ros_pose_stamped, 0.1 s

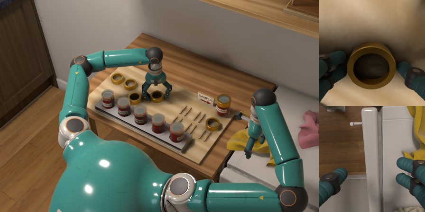R 379 -336 213, 0 0 -100, 100 0 0, 63, tips 0 -41 146, 12 40 146, -12 40 147. L 552 192 31, 0 0 -100, 57 -82 0, 66, tips 0 42 145, 12 -41 147, -12 -41 147. Base. Camera -513 -597 1383, 55 40 -73, 56 -83 -4
right_pose: {position: {x: 0.3786, y: -0.3361, z: 0.2126}, orientation: {x: -0.708, y: -0.706, z: 0.000, w: 0.002}}
right_gripper: {position: 0.0632}
right_thumb: {thumb_x: 0.0000, thumb_y: -0.0407, thumb_z: 0.1458}
right_index: {index_x: 0.0115, index_y: 0.0396, index_z: 0.1464}
right_middle: {middle_x: -0.0115, middle_y: 0.0395, middle_z: 0.1465}
left_pose: {position: {x: 0.5520, y: 0.1921, z: 0.0314}, orientation: {x: 0.955, y: 0.296, z: 0.002, w: 0.001}}
left_gripper: {position: 0.0664}
left_thumb: {thumb_x: 0.0000, thumb_y: 0.0423, thumb_z: 0.1453}
left_index: {index_x: 0.0115, index_y: -0.0413, index_z: 0.1466}
left_middle: {middle_x: -0.0115, middle_y: -0.0411, middle_z: 0.1469}
base: {forward: 0.0000, left: 0.0000, turn_left: 0.000}

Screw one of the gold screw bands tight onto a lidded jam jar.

right_pose: {position: {x: 0.3787, y: -0.3361, z: 0.2125}, orientation: {x: -0.708, y: -0.706, z: 0.000, w: 0.002}}
right_gripper: {position: 0.0635}
right_thumb: {thumb_x: 0.0000, thumb_y: -0.0410, thumb_z: 0.1458}
right_index: {index_x: 0.0115, index_y: 0.0395, index_z: 0.1464}
right_middle: {middle_x: -0.0115, middle_y: 0.0399, middle_z: 0.1466}
left_pose: {position: {x: 0.5521, y: 0.1920, z: 0.0315}, orientation: {x: 0.955, y: 0.296, z: 0.002, w: 0.001}}
left_gripper: {position: 0.0439}
left_thumb: {thumb_x: 0.0000, thumb_y: 0.0301, thumb_z: 0.1453}
left_index: {index_x: 0.0115, index_y: -0.0291, index_z: 0.1466}
left_middle: {middle_x: -0.0115, middle_y: -0.0291, middle_z: 0.1469}
base: {forward: 0.0001, left: 0.0001, turn_left: 0.000}
